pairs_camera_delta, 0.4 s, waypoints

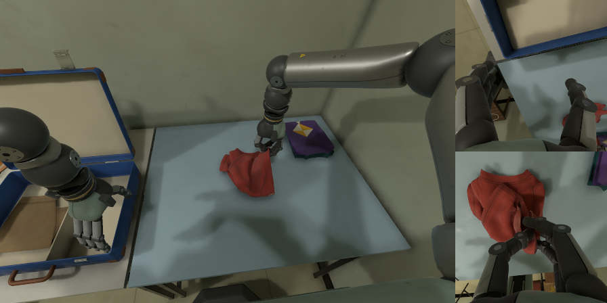R 145 -6 720, 1 66 75, 100 -4 2, 1, tips 0 -3 142, 23 -4 142, 0 16 148, -23 5 145. L -301 175 508, 0 66 75, 19 -74 64, 122, tips 0 71 145, 23 -69 147, 0 -69 147, -23 -69 147. Base. Head -7 49. Camera 1429, 0 -66 -75

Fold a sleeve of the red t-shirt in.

R: position x=+1 y=-1 z=-8 rotation rx=+0.0 ry=-0.3 rz=-0.4 grip=-1 thumb thumb_x=+0 thumb_y=+15 thumb_z=-9 index index_x=+0 index_y=+1 index_z=+0 middle middle_x=+0 middle_y=-20 middle_z=-8 ring ring_x=+0 ring_y=-9 ring_z=-4 | L: position x=+0 y=+0 z=+0 grip=+1 thumb thumb_x=+0 thumb_y=+0 thumb_z=+0 index index_x=+0 index_y=+1 index_z=+0 middle middle_x=+0 middle_y=+1 middle_z=+0 ring ring_x=+0 ring_y=+1 ring_z=+0 | base forward=+0 left=+0 turn_left=+0.0 | head pan=+0.1 tilt=-0.1
